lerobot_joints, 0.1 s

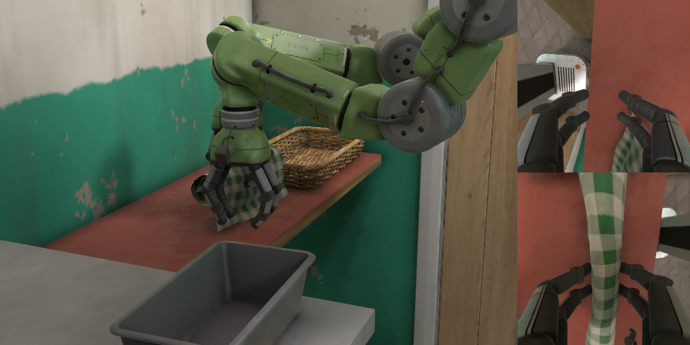R joints -24 -10 53 61 133 133 -20, 451 -22 70, -4 1 -100, -100 7 4, 34, tips 19 -23 147, 18 27 147, -18 25 147, -18 -24 147. L joints -10 -33 50 90 129 136 -37, 371 145 58, 0 0 -100, 100 6 0, 42, tips 18 29 147, 18 -29 147, -18 -29 147, -18 29 147. Torso joints 813. Base. Camera -115 1181 452, 39 -88 -27, -92 -40 -2
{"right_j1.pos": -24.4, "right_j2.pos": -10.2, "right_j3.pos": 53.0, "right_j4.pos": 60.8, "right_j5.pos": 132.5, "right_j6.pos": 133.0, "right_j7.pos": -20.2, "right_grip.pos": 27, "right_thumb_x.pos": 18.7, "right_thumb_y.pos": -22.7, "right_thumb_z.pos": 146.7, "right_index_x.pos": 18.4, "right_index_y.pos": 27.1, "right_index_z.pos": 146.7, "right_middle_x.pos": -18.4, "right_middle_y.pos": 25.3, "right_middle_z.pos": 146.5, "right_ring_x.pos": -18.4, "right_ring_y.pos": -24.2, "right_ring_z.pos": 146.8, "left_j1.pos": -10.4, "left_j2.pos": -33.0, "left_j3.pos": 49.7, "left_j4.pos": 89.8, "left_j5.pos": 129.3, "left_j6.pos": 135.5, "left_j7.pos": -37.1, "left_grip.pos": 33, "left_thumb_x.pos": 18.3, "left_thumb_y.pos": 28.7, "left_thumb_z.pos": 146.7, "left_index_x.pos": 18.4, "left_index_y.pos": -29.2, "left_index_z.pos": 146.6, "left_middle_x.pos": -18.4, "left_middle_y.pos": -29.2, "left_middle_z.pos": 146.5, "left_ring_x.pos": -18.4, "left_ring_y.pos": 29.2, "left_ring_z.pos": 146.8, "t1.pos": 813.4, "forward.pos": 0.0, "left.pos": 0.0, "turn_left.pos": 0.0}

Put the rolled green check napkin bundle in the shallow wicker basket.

{"right_j1.pos": -23.9, "right_j2.pos": -12.3, "right_j3.pos": 59.7, "right_j4.pos": 60.1, "right_j5.pos": 127.6, "right_j6.pos": 140.0, "right_j7.pos": -25.6, "right_grip.pos": 15, "right_thumb_x.pos": 18.7, "right_thumb_y.pos": -17.6, "right_thumb_z.pos": 145.3, "right_index_x.pos": 18.4, "right_index_y.pos": 20.7, "right_index_z.pos": 145.1, "right_middle_x.pos": -18.4, "right_middle_y.pos": 18.4, "right_middle_z.pos": 145.2, "right_ring_x.pos": -18.4, "right_ring_y.pos": -16.6, "right_ring_z.pos": 145.1, "left_j1.pos": -10.5, "left_j2.pos": -33.0, "left_j3.pos": 49.7, "left_j4.pos": 89.8, "left_j5.pos": 129.3, "left_j6.pos": 135.5, "left_j7.pos": -37.1, "left_grip.pos": 33, "left_thumb_x.pos": 18.3, "left_thumb_y.pos": 28.7, "left_thumb_z.pos": 146.7, "left_index_x.pos": 18.4, "left_index_y.pos": -29.9, "left_index_z.pos": 146.5, "left_middle_x.pos": -18.4, "left_middle_y.pos": -29.7, "left_middle_z.pos": 146.6, "left_ring_x.pos": -18.4, "left_ring_y.pos": 28.8, "left_ring_z.pos": 146.7, "t1.pos": 813.5, "forward.pos": -0.1, "left.pos": 0.0, "turn_left.pos": 0.0}
